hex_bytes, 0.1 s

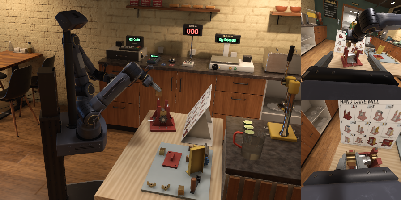R 77 651 1888, 77 64 2, 2 0 -100, 27. L -181 620 1967, 94 7 -34, -33 -11 -94, 110. Base. Camera 886, 1 36 93, 100 -3 0

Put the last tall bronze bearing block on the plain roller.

813800845800800800FFF800800800800800800000800800800
